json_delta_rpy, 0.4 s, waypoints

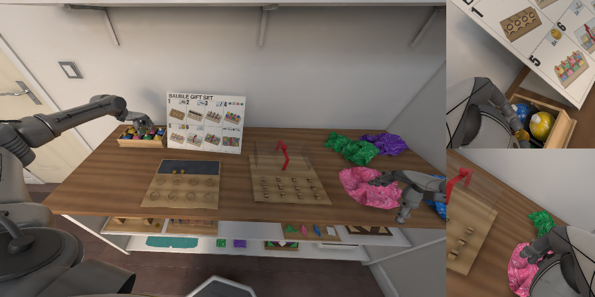R 477 -400 959, 0 0 -100, 100 0 0, 104, tips 9 -10 133, 25 112 135, 6 113 135, -11 113 131. L 677 588 891, 0 -1 -100, -93 36 0, 4, tips 18 -38 122, 18 -66 123, 7 -49 68, -11 -47 60. Base. Head 14 42. Camera 135 21 1375, 72 18 -67, 24 -97 0

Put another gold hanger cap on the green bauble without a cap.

{"right": {"position": {"x": 0.1, "y": 0.0, "z": -0.1}, "rotation": {"roll": 0.0, "pitch": 0.1, "yaw": 0.0}, "thumb": {"thumb_x": 0.0, "thumb_y": 0.1, "thumb_z": 0.0}, "index": {"index_x": 0.0, "index_y": -0.1, "index_z": 0.0}, "ring": {"ring_x": 0.0, "ring_y": -0.1, "ring_z": 0.0}}, "left": {"position": {"x": 13.3, "y": 37.7, "z": -9.5}, "rotation": {"roll": 0.5, "pitch": -0.1, "yaw": 3.5}, "grip": 0.00, "thumb": {"thumb_x": 0.0, "thumb_y": -7.7, "thumb_z": -2.2}, "index": {"index_x": 1.0, "index_y": 6.7, "index_z": -2.5}, "middle": {"middle_x": 0.0, "middle_y": -0.1, "middle_z": 0.0}, "ring": {"ring_x": 0.0, "ring_y": -0.1, "ring_z": 0.0}}, "base": {"forward": 0.0, "left": -0.1, "turn_left": 0.0}}
